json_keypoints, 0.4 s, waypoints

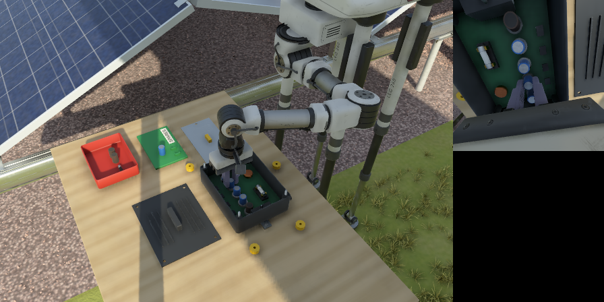R 638 253 41, 0 0 -100, 100 -3 0, 18. Base. Camera 1036 902 914, -36 -61 -70, -86 51 0
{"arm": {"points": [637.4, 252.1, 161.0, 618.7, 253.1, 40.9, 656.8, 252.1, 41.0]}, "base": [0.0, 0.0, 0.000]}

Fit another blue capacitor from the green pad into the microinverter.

{"arm": {"points": [638.2, 252.8, 163.0, 612.8, 253.3, 43.0, 662.8, 252.0, 42.9]}, "base": [-0.2, 0.1, 0.000]}
